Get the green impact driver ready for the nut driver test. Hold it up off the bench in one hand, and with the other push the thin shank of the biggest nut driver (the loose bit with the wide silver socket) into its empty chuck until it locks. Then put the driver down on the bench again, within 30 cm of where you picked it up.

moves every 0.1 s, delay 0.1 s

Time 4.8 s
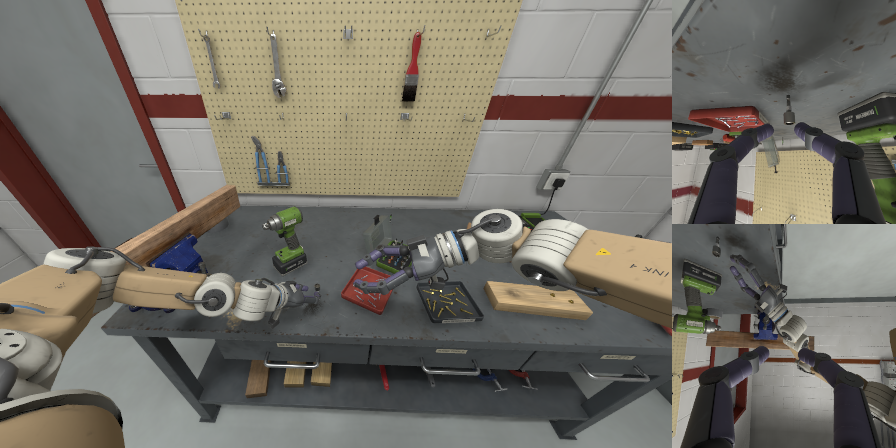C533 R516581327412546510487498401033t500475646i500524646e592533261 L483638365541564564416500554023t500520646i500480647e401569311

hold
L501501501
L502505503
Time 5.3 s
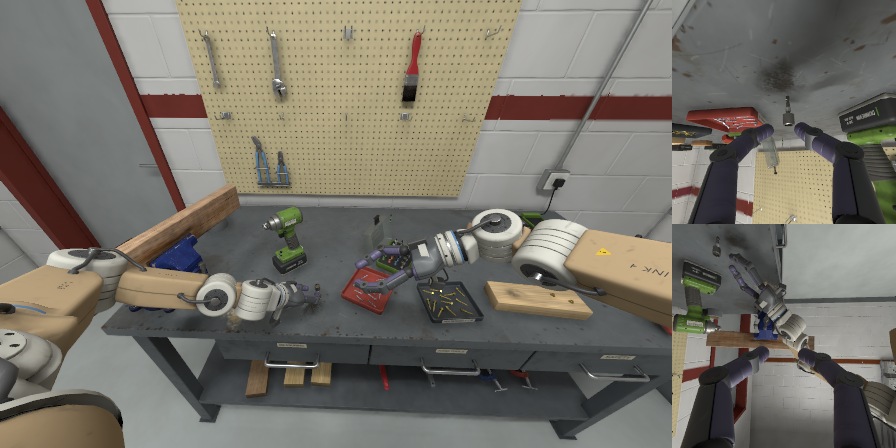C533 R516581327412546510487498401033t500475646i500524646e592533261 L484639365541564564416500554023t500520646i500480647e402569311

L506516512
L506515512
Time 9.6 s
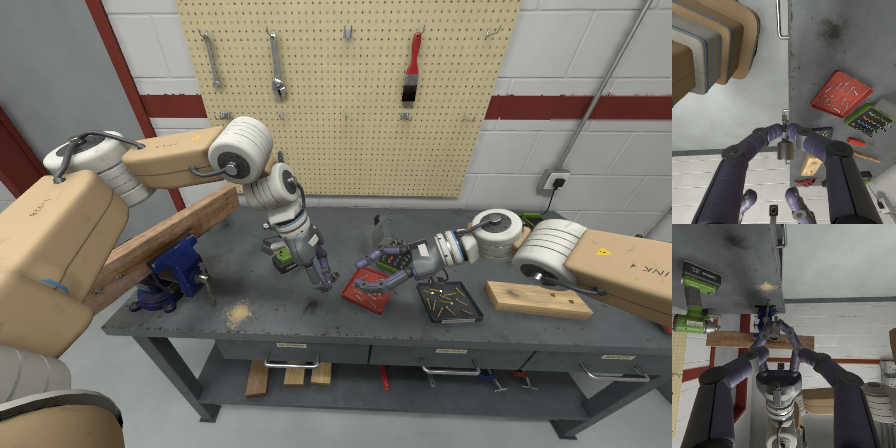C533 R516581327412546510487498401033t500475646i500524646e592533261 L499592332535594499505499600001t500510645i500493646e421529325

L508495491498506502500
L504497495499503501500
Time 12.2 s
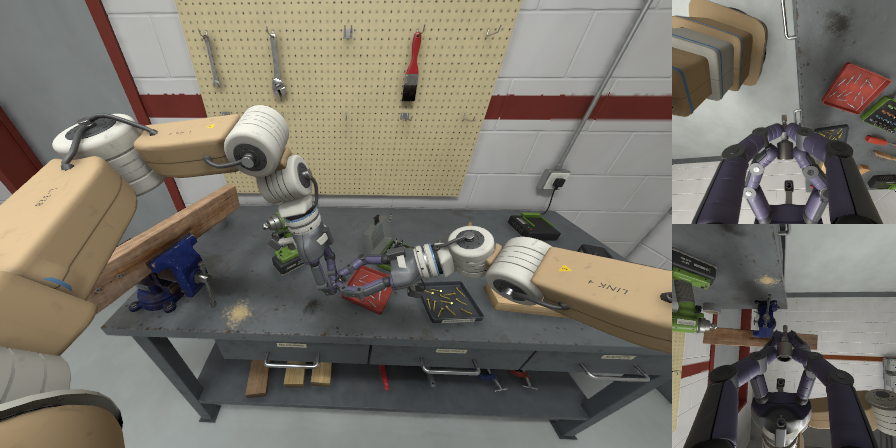C533 R507586328410541513486499401015t500484646i500516647e587539263 L502591329531595494513502599001t500510645i500492646e428523325

Rt500515493i500476488
Rt500524487i500463478
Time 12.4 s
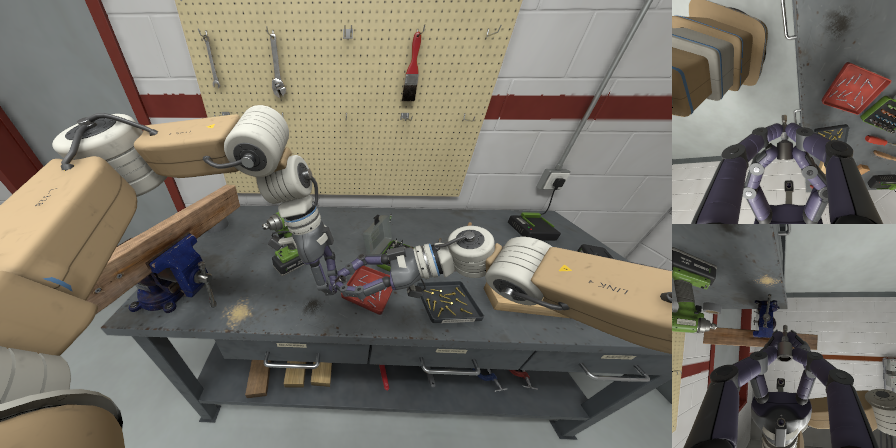C533 R507586328410541513486499401014t500485646i500515647e588539263 L502591329531595494513502599001t500510645i500492646e428523325

Rt500526485i500461475
hold
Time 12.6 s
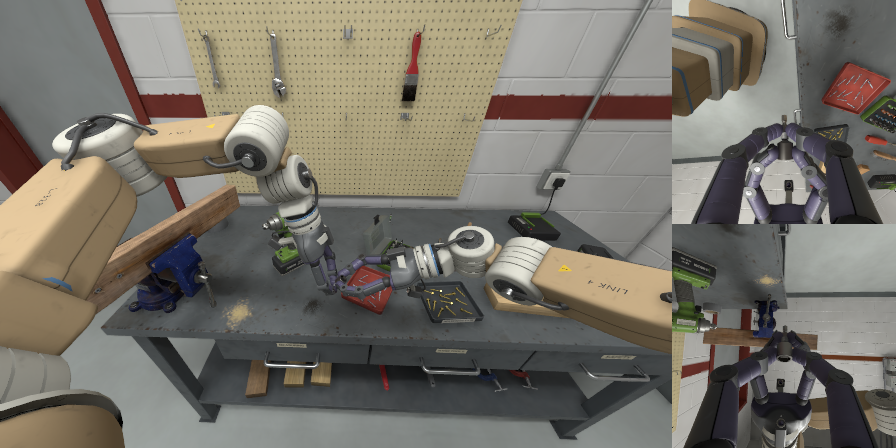C533 R507586328410541513486499401011t500486645i500514646e587539263 L502590329531595494513502599001t500510645i500492646e428523325

hold
L500498498t500495498i500508497
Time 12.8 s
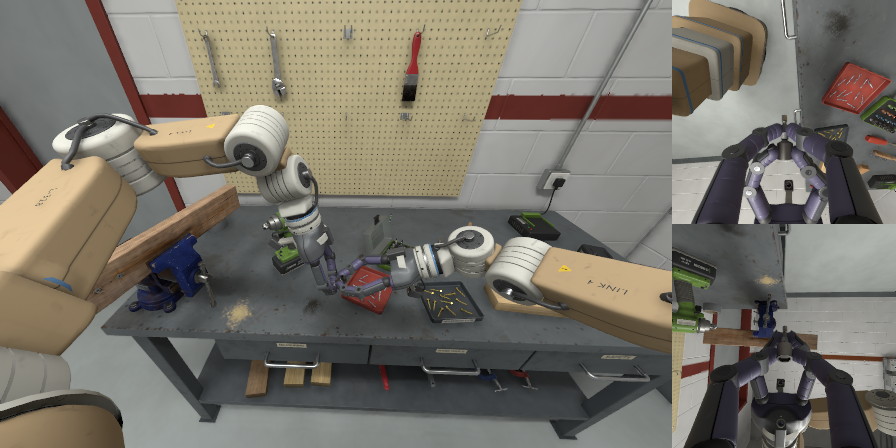C533 R507586328410541513486499401011t500487645i500514646e587539263 L502590329531595494513502599001t500510645i500492646e428523325

Rt500525487 L499497498t500501500i500501500e500496499
L499497498t500502500i500498500e499493498
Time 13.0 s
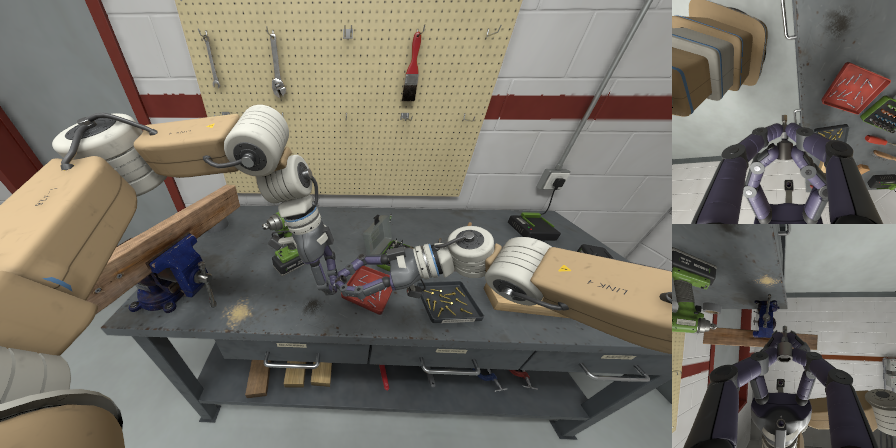C533 R507586328410541513486499401011t500487645i500514646e587539263 L502590329531595494513502599001t500510645i500492647e428523325

L499496499t500504500i500496500e499493498
L497495499t500509500i500488500e499495498
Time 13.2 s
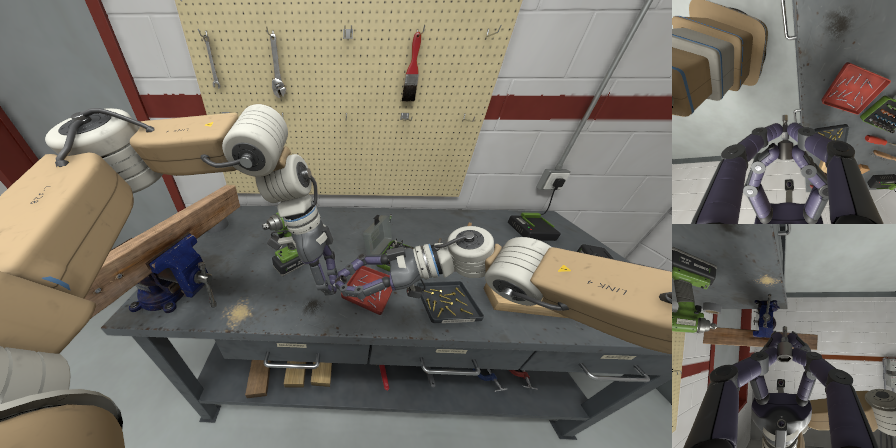C533 R507586328410541513486499401011t500487645i500514646e587539263 L502590329531595494513502599004t500512646i500491647e427522325

L496492500t500509500i500489500e497493497
L492488501501499500500t500506500i500492500e494490495
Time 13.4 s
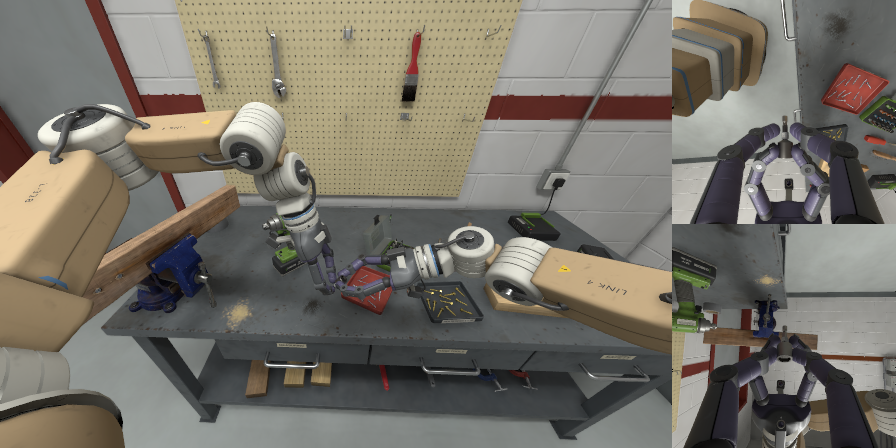C533 R507586328410541513486499401011t500487645i500514646e587539263 L501589329531595494513502599015t500517646i500485647e426520324

L488485505501498500500t500503500i500495500e490490494
L484484512501495500500t500514500i500485500e488491493
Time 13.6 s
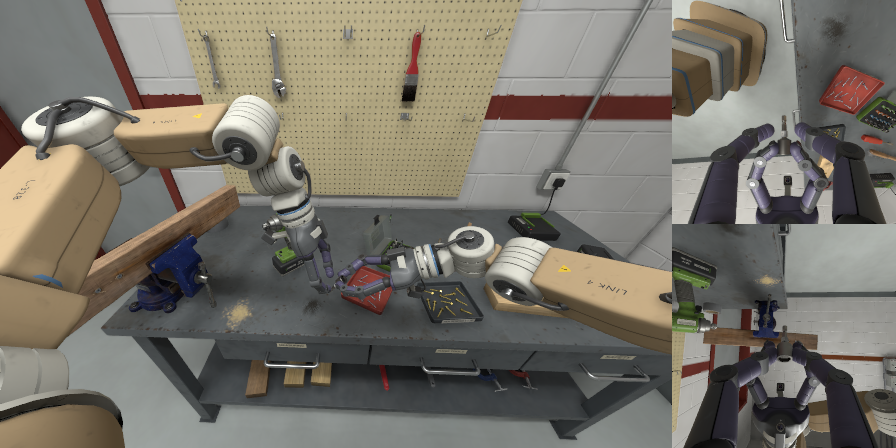C533 R507587328410541513486499401011t500487645i500514646e587539263 L498587330532595495512501599024t500521646i500480647e425518323

R501498498502501500500 L481484520502493500500t500525500i500474500e487489491
R502497497506503500500 L479487528503490500500t500529500i500471500e487493492
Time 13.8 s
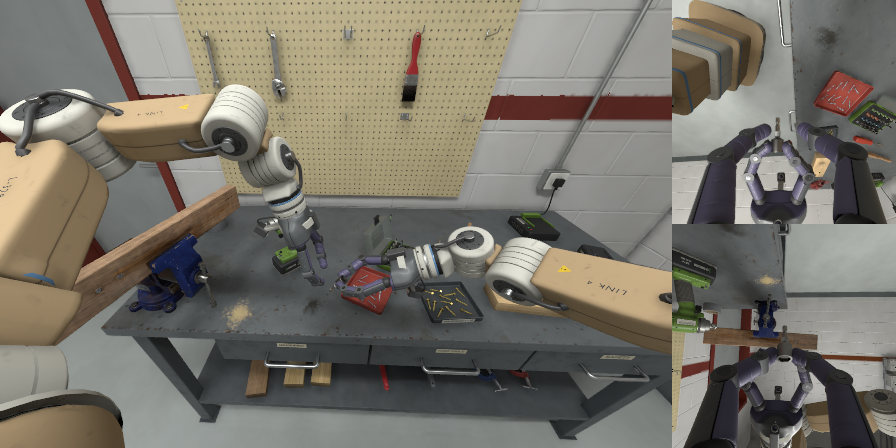C533 R507586328410541513486500401011t500487645i500514646e587539263 L495583334532595497508500600037t500528646i500474647e422516321

R503495496510505501500 L479490533504488500500e489498495
R503494494515508501500e520490492 L479493536504487499500e491496495
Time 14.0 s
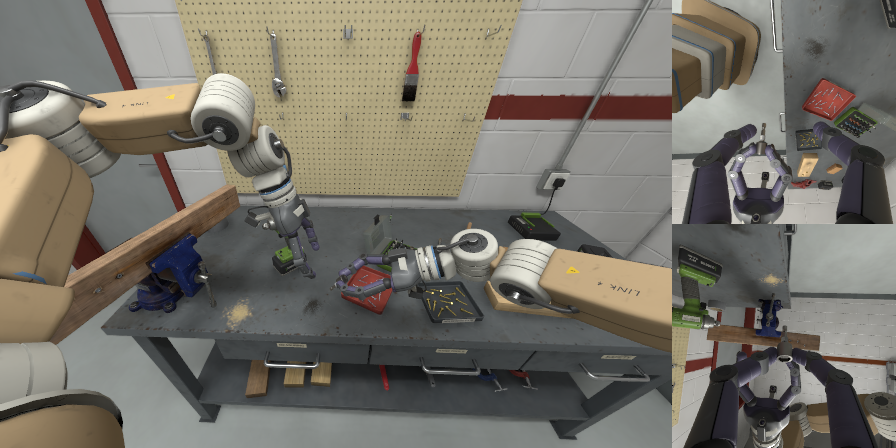C533 R508586328410540518483505402011t500487645i500514646e589537262 L490581341532595502500498600074t500547646i500456647e418514319

R503493492519510501500e525493490 L479495538504487499500i500495499e494496496
R503494490521511501500e523499489 L480497537504487500500
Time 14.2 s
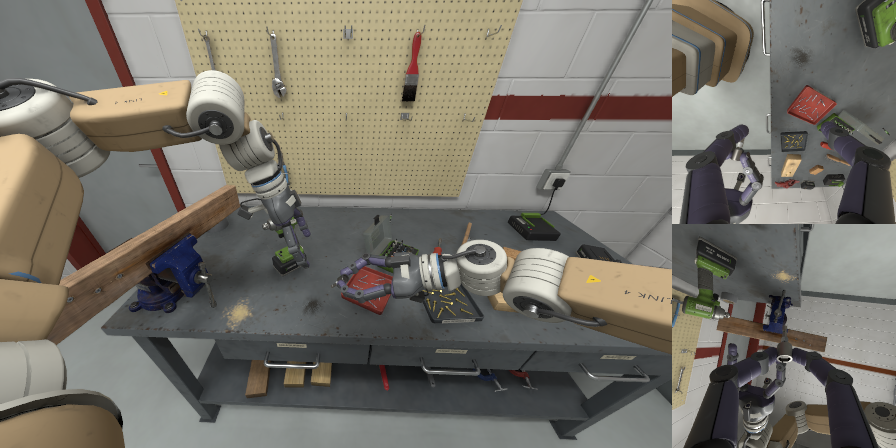C533 R509585328411536529476517404011t500487645i500514646e594535260 L485580350533594507490496599086t500552646i500449647e416514318

R502496489522512501500e522510490 L480498538504486500500
R501498488521512501500e518518492 L481499538505486499500
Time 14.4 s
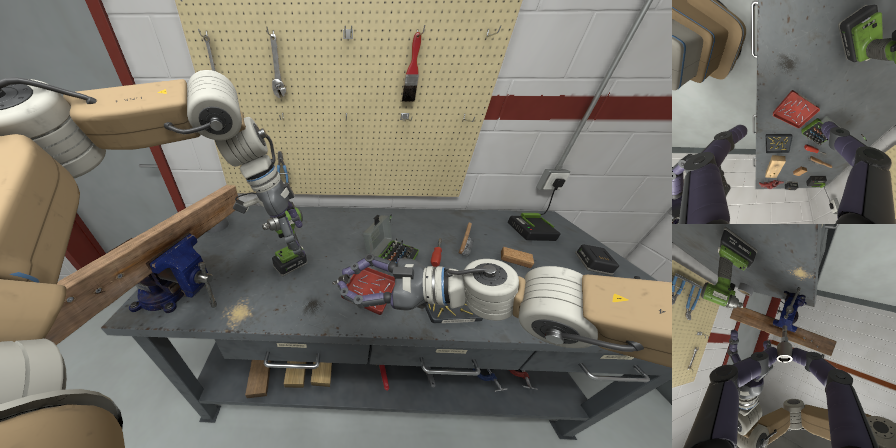C533 R509584326414530542468532411011t500487645i500514646e599534258 L481580359532594513480494598088t500552646i500448647e415513318

R500500488522512501500e512524495 L480500539505487499500e501504502
R499501488522512501500e506530497 L481501538504487500500
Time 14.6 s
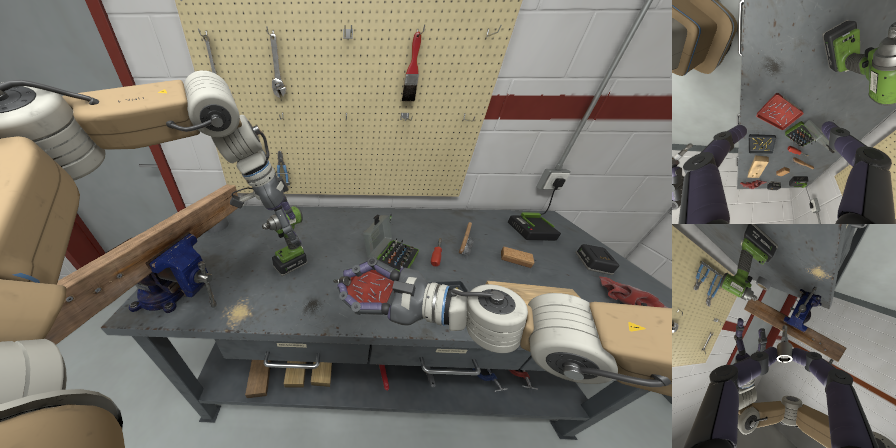C533 R509583324418522554460546421011t500487645i500514646e603537256 L476580368532593519470491595088t500553646i500448646e414514318

R499501488522512501500e502542497 L482501538504487500500
R499503488522512501500e499554494 L482503538504487499500
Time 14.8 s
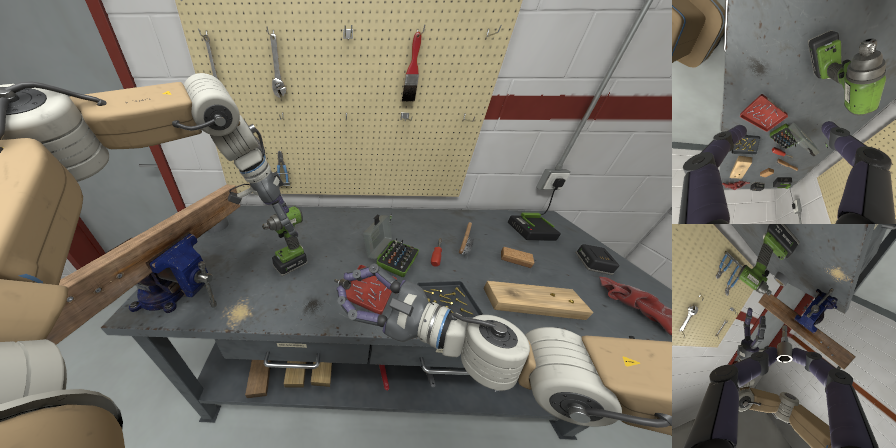C533 R509583322422515561455555430011t500487645i500514646e605543255 L473580374530593522463490592088t500553646i500448646e415515318

R498503489523512501500 L482504538505487499500
R497503489523512501500 L482506538505487500500
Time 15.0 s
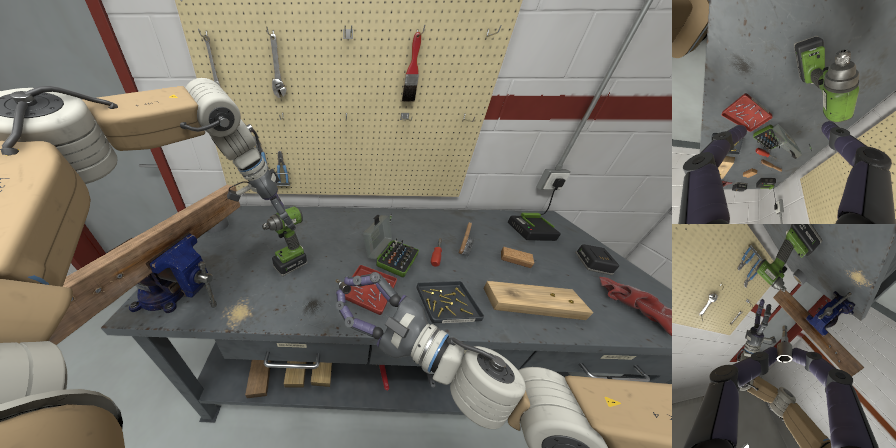C533 R509584320430501571448567447011t500487645i500514646e605555254 L467581385528592529452487587088t500553646i500448646e417516319

R497503488522512501500e480558487 L483507538504487500500
R499501490520511501500 L486507532503490499500
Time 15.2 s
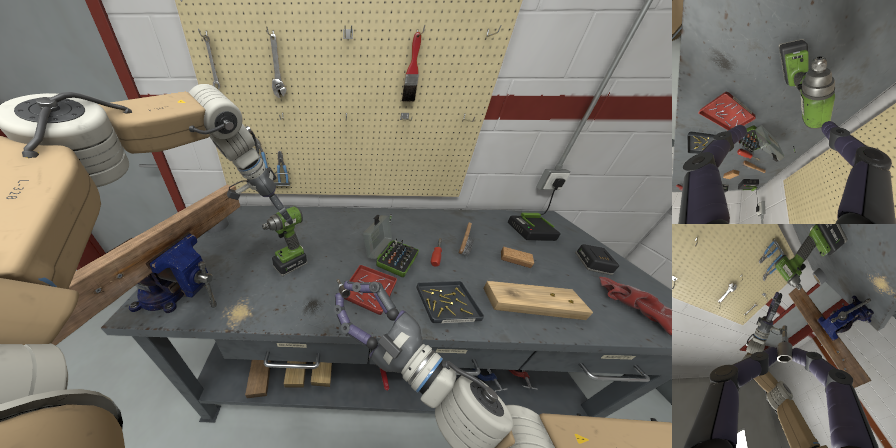C533 R508585318435491575444573460011t500487645i500514646e601566253 L464583392526591533446485583088t500553646i500448646e419517321

R500501491517509501500 L489507526503492499500
R499500492513506500500 L492505518503495500500
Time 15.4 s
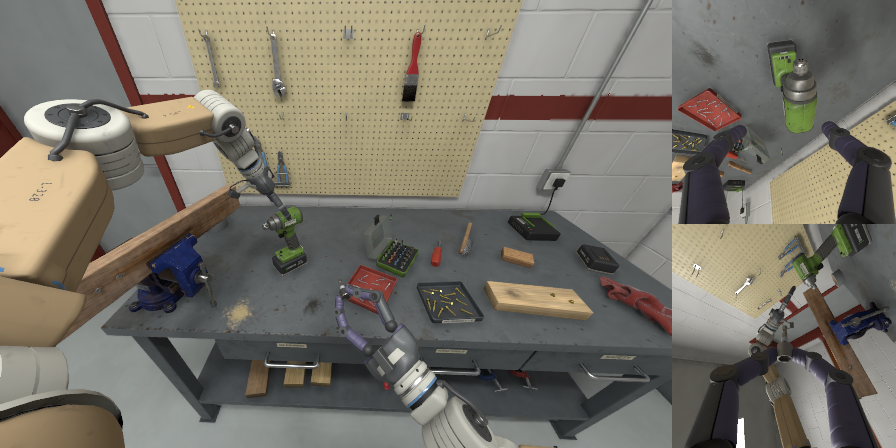C533 R508585317441480578441577476011t500487645i500514646e597577249 L460585400523590536439484578088t500553646i500448646e424519323

R500499495508504500500e489518492 L495503511
R500499496504502500500e494512494
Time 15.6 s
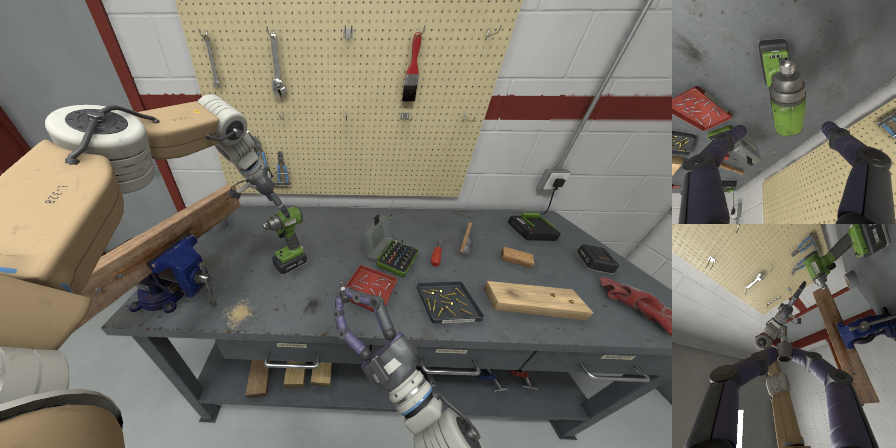C533 R508585315445472579440579487011t500487645i500514646e594583248 L458586405522590539436483575088t500553646i500448646e426521324

R501499497502501501500e497504498 L501499499
Re498501501
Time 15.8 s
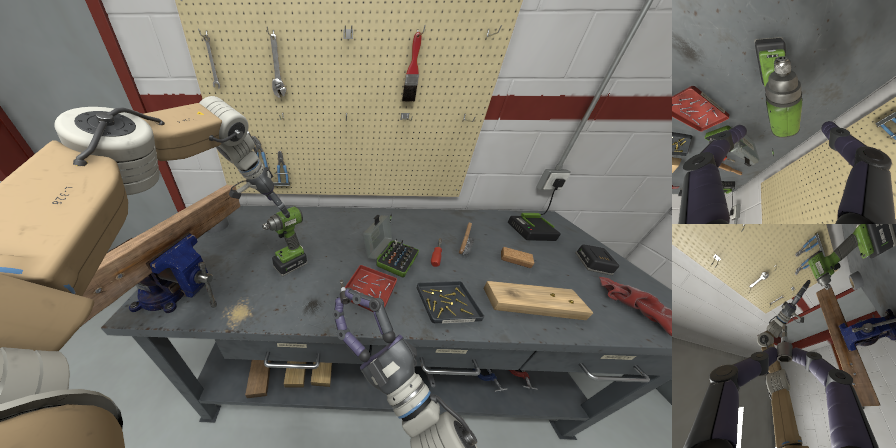C533 R509585315447469579440579491011t500487645i500514646e593585246 L457587407522589539436483575088t500553646i500448646e428521325

hold
R500498499
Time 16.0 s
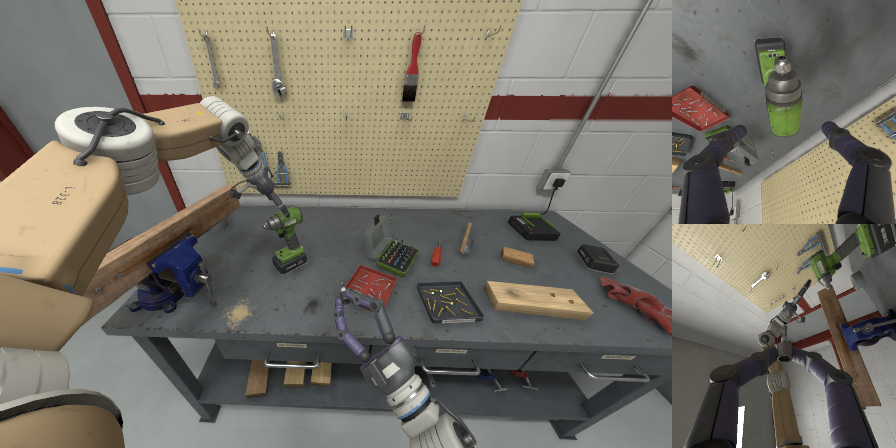C533 R509585315447468579440579491011t500487645i500514646e592585246 L457586407522589539436482575088t500553646i500448646e428521325

R500498499
hold
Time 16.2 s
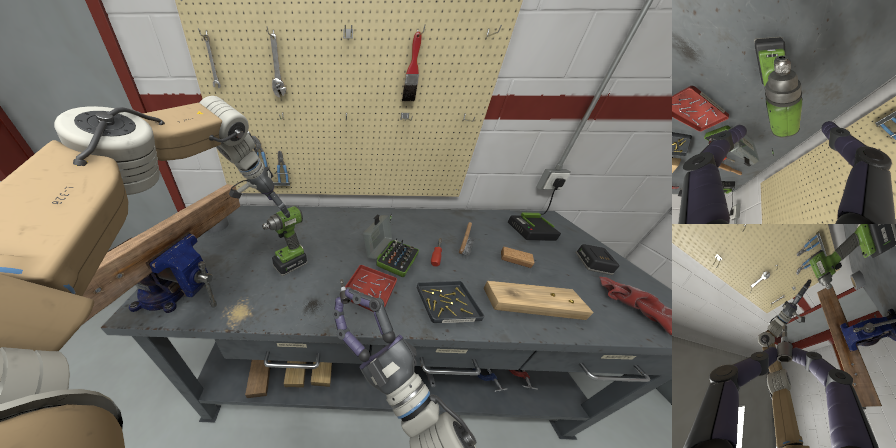C533 R508585315447468579439579491011t500487645i500514646e592585246 L457586407522589540436482575088t500553646i500448646e428521325

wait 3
L500499497
L500499496
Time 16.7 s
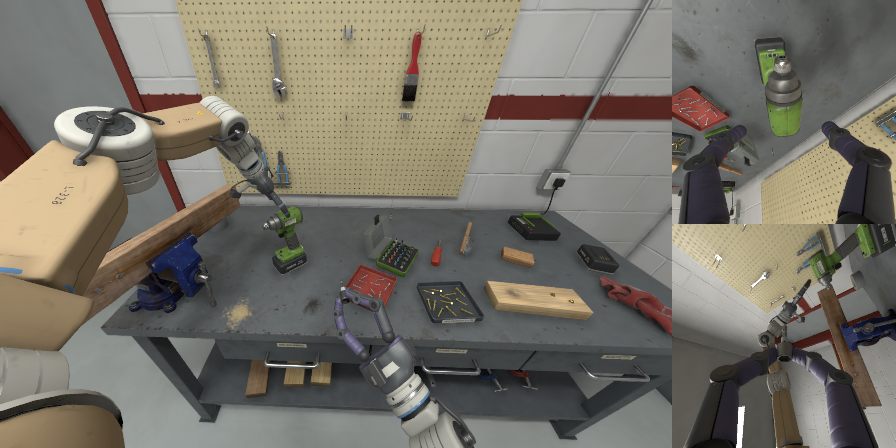C533 R508585315447468579439579491011t500487645i500514646e592585246 L457586407522589540436482575088t500553646i500448646e428521325

hold
hold
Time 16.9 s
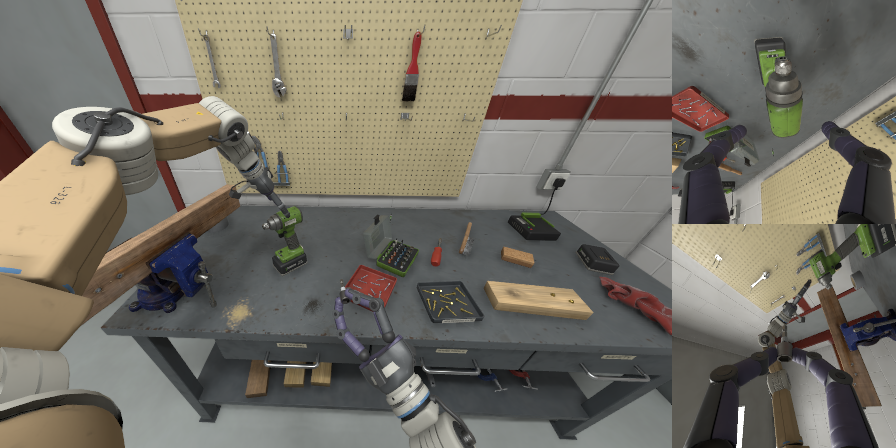C533 R508585315447468579440579491011t500487645i500514646e592585246 L457587406522589540436482575088t500553646i500448646e427521325

hold
L501502499t500492500i500506500
L502507500
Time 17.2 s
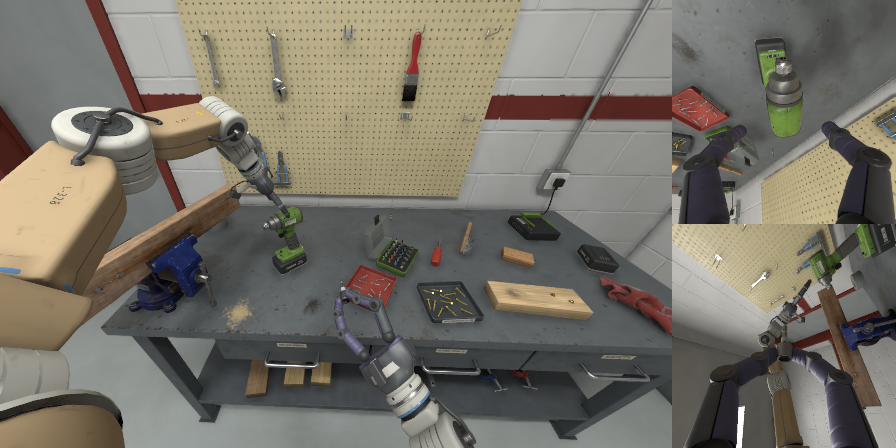C533 R508585315447468579440579491011t500487645i500514646e592585246 L457587406522589540436482575088t500552646i500448646e427521325

L502515503t500494500
L503519506t500499500i500505500
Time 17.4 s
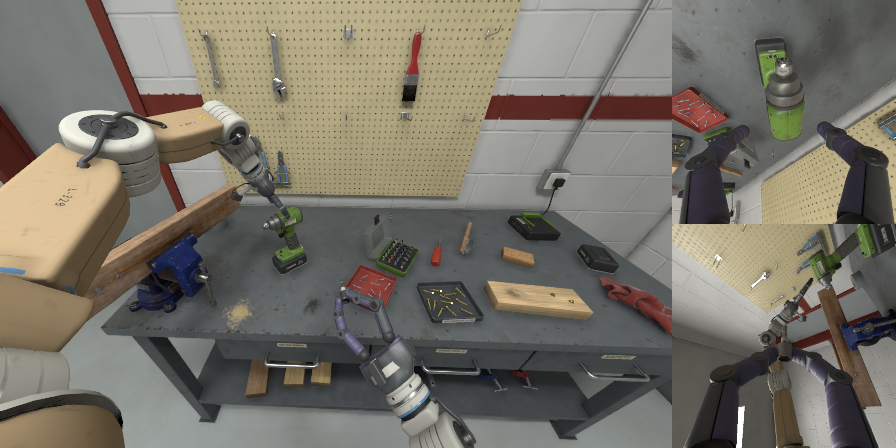C533 R508585315447468579440579491011t500487645i500514646e592585246 L458589407522589539436482575077t500546646i500452646e428523325

L503521506
L503522505500500500500t500504500i500501500
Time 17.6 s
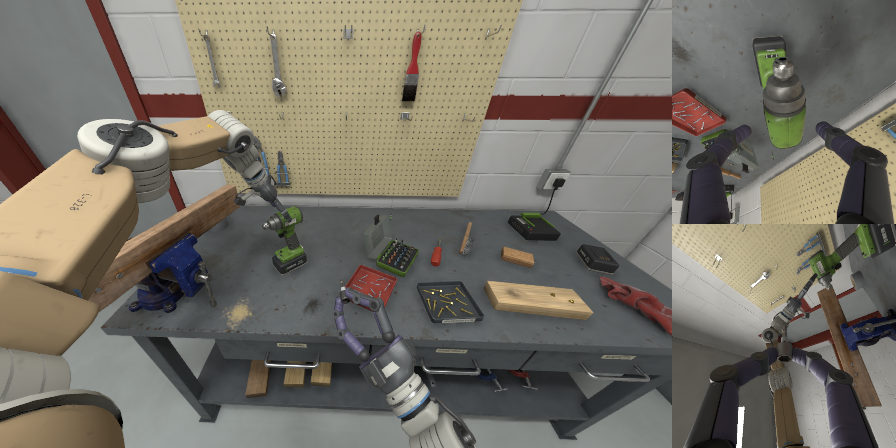C533 R508585315447469579440579491011t500487645i500514646e592585246 L458594409522589539436483575074t500546646i500454646e430525326

L503519503t500497500i500510500
L503514502t500498500i500501500
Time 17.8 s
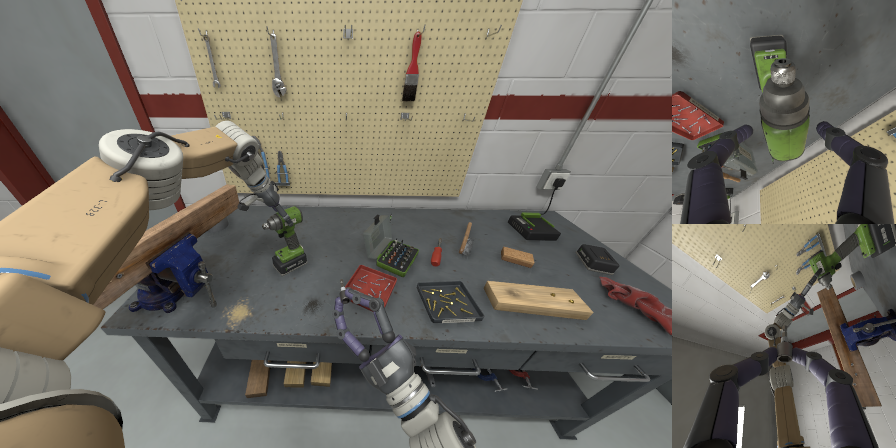C533 R508585315447469579440579491011t500487645i500514646e592585246 L459599411522590539436483575075t500547646i500456646e433529328

L502509500t500494500i500508500
L501505499t500495500i500505500
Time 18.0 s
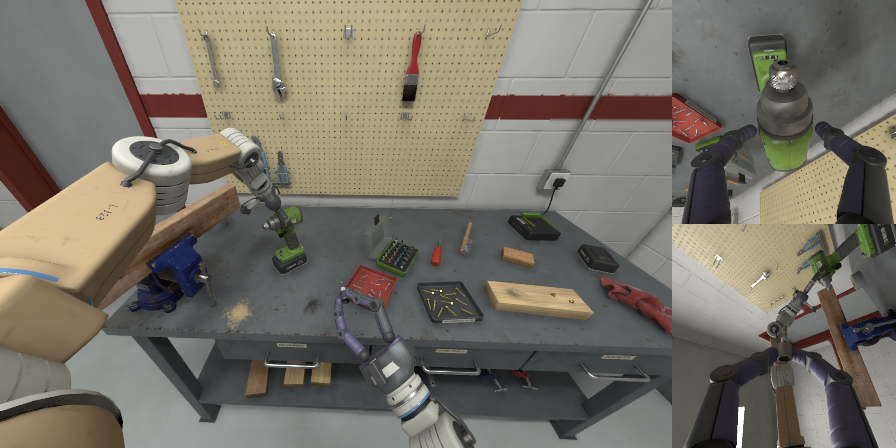C533 R508585315447468579440579491011t500487645i500514646e592585246 L459602411522589539436483575068t500545646i500460646e435532328

L501502498t500495500
L501501498t500495500i500505500
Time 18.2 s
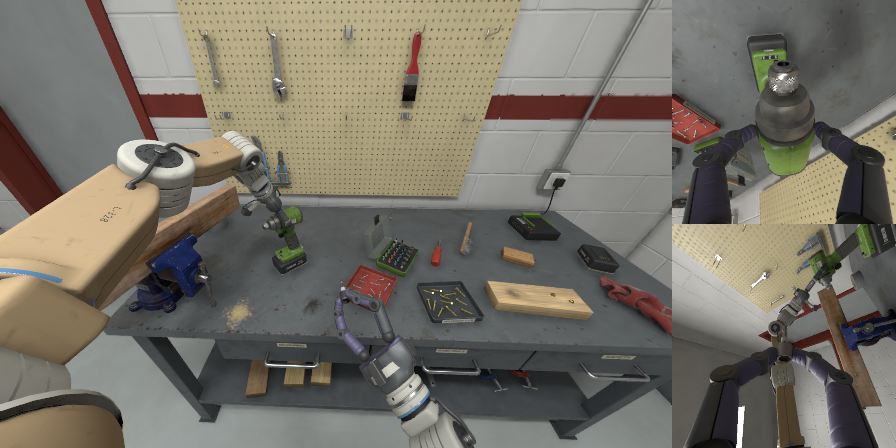C533 R508585315447468579440579491011t500487645i500514646e592585246 L459604412522589539436483575061t500541646i500463646e436533329

Lt500495500i500505500
Lt500495500i500505500
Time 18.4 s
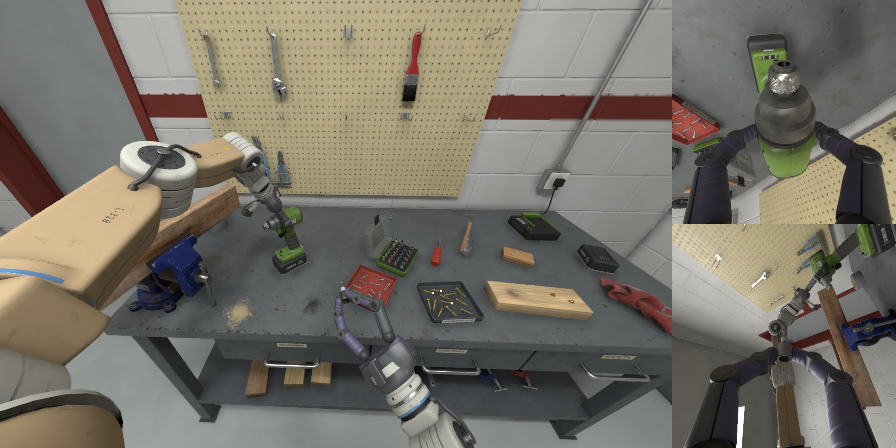C533 R508585315447468579440579491011t500487645i500514646e592585246 L460604412522589539436483575058t500539646i500465646e436533329

Lt500499500i500500501
Lt500489498i500516497
Lt500478494i500532489
Lt500469490i500544481
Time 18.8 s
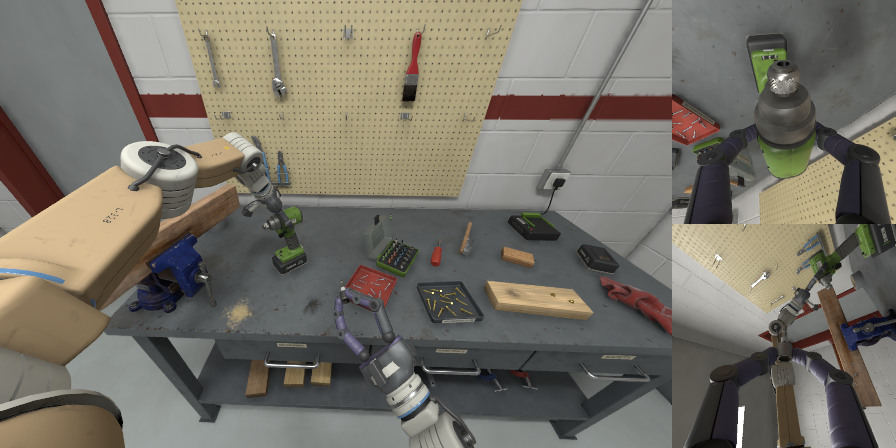C533 R508585315447468579440579491011t500487645i500514646e592585246 L460604412522589539436483575052t500536646i500467647e436533329

Li500542482
Lt500469490i500544481
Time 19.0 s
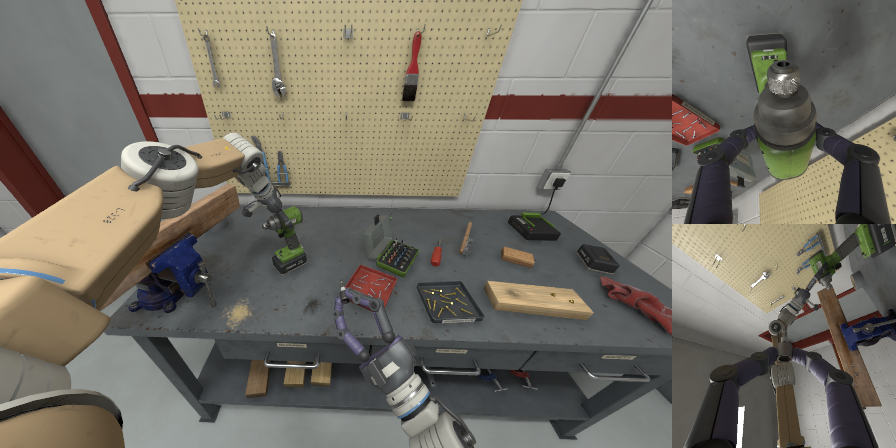C533 R508585315447468579440579491011t500487645i500514646e592585246 L459604412522589539436483575050t500535645i500468646e436534329

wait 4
L501495495
hold
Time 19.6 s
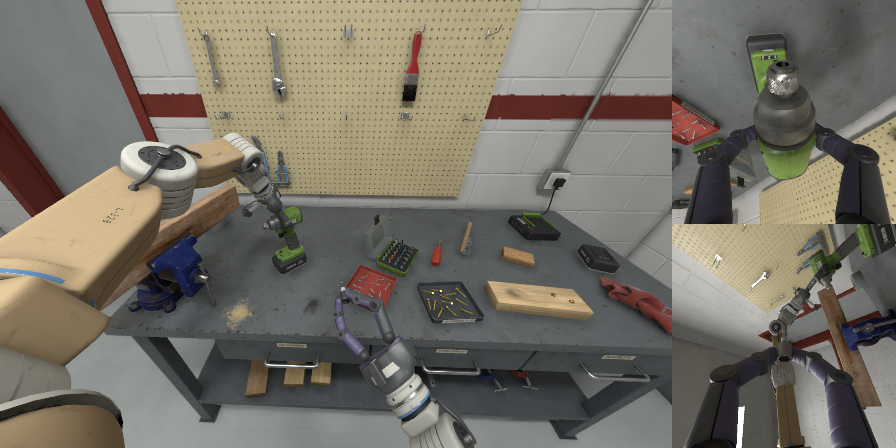C533 R508585315447468579440579491011t500487645i500514646e592585246 L460604412522589539436483575049t500534645i500468646e436533328

L501495495
hold
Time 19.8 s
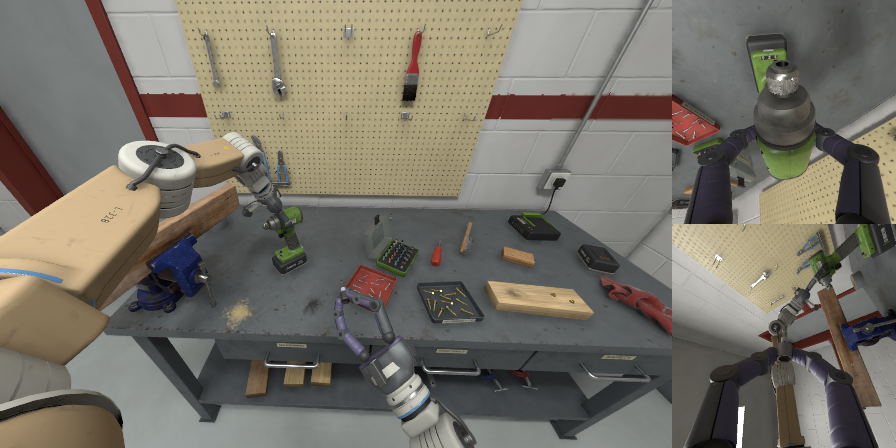C533 R508585315447468579440579491011t500487645i500514646e592585246 L460604412522589539436483575049t500534645i500468646e436533328

L500495496
hold
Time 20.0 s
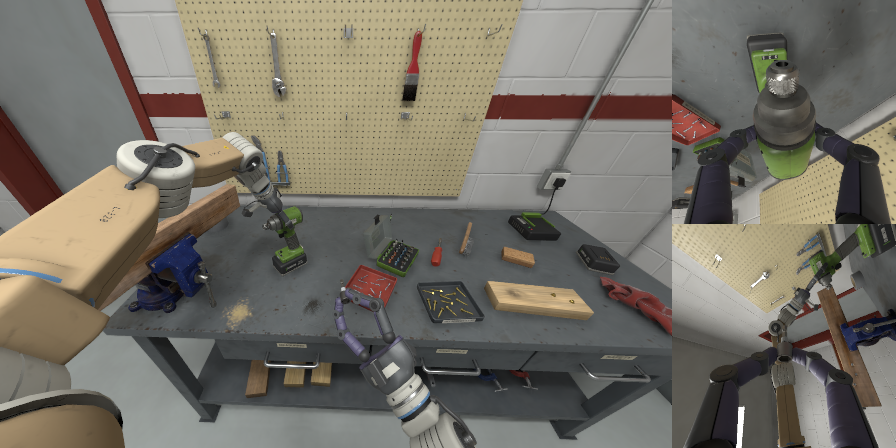C533 R508585314447468579440579491011t500487645i500514646e592585246 L460604412522589539436483575049t500534645i500468646e435533328

L501493496
L502489494
L504484492501499500500
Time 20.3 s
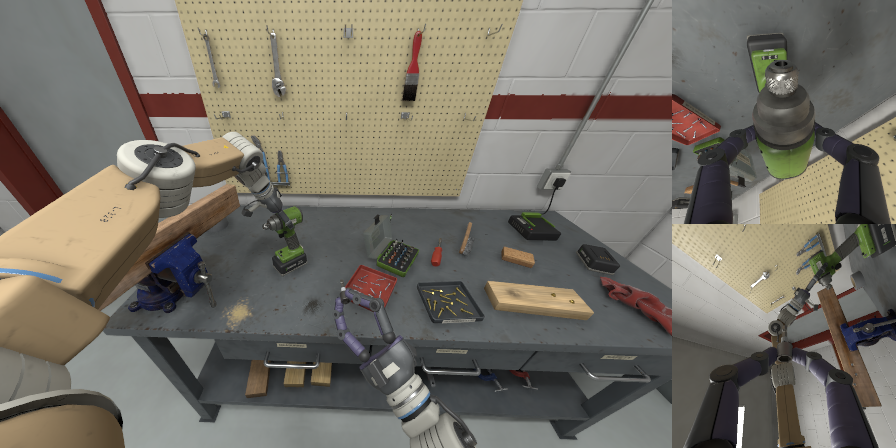C534 R508585314447469579440579491011t500487645i500514646e592585246 L460604411522590539436483575050t500533645i500467647e436533328

L506479490501496500500t500472491i500545480
L510471485500494499500i500546479
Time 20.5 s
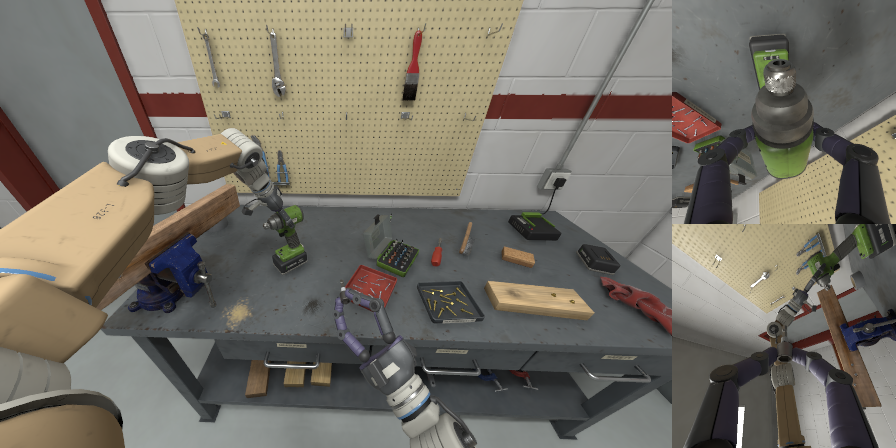C534 R508585314447469579440579491011t500487645i500514646e592585245 L461602410521589540435482574050t500533645i500466647e434531327

L514469482500492500500
L519472478500490500500t500471490i500545480
